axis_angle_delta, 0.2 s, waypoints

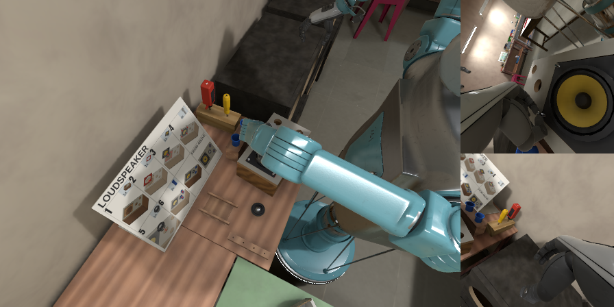R 332 -460 1137, 0 0 -100, 100 0 0, 57, tips 15 11 124, 21 82 125, 4 83 125. L 419 -116 924, 26 -22 -94, 64 77 0, 0, tips 18 -36 106, 19 -55 108, 7 -44 68. Base. Camera 378 436 1734, 15 -48 -87, -95 -30 0

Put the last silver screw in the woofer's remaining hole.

right position: 0.0 0.0 0.0; gripper: 5.7; thumb: -0.1 0.0 0.0; index: 0.0 0.0 0.0; middle: 0.0 0.0 0.0
left position: 0.1 0.0 -0.3; rotation: -0.43 -0.48 0.76 0.7; thumb: 0.1 -0.3 -0.1; index: 0.1 0.2 0.0; middle: 0.0 0.0 0.0
base: 0.0 0.0 0.0
